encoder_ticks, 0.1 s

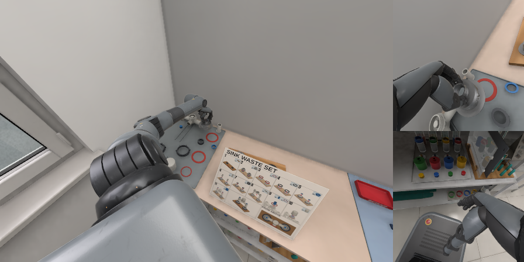R joints -15 13 -32 54 -149 17 -162, 190 -66 637, -37 37 -85, 90 -9 -43, 96, tips 17 -13 122, 29 106 123, 6 107 125, -18 107 121. L joints 15 57 -9 64 72 -47 -21, 571 602 997, 1 0 -100, -100 4 -1, 30, tips 17 -23 123, 26 -70 125, 6 -70 124, -14 -43 56. Torso joints 863. Base. Head 54 46. Camera 97 68 1619, 41 56 -72, 81 -59 0
1874,2196,1685,2661,351,2239,202,96,17,-13,122,29,106,123,6,107,125,-18,107,121,2215,2701,1950,2773,2864,1512,1805,30,17,-23,123,26,-70,125,6,-70,124,-14,-43,56,863,0,0,2048,2663,2569

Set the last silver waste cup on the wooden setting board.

1873,2196,1685,2662,351,2239,202,96,17,-13,122,29,106,124,6,107,125,-18,107,121,2219,2700,1950,2769,2868,1509,1796,16,23,-67,104,24,-45,116,6,-47,115,-14,-43,56,863,0,0,1983,2661,2569
